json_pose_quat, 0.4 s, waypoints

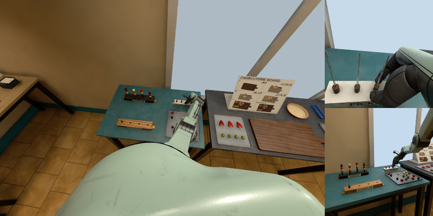R 649 -469 53, 29 24 -93, 63 -78 0, 8, tips 20 37 148, 21 75 150, 8 53 89, -13 48 79. Base. Camera 97 -24 927, 53 -19 -83, -34 -94 0
{"arm": {"position": [0.649, -0.469, 0.053], "rotation": [0.064, -0.926, -0.326, -0.180], "gripper": 0.008, "thumb": [0.020, 0.037, 0.148], "index": [0.021, 0.075, 0.150], "middle": [0.008, 0.053, 0.089], "ring": [-0.013, 0.048, 0.079]}, "base": [0.000, 0.000, 0.000]}

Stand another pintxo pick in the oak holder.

{"arm": {"position": [0.649, -0.469, 0.052], "gripper": 0.001, "thumb": [0.020, 0.041, 0.148], "index": [0.021, 0.071, 0.150], "middle": [0.008, 0.053, 0.090], "ring": [-0.013, 0.048, 0.080]}}
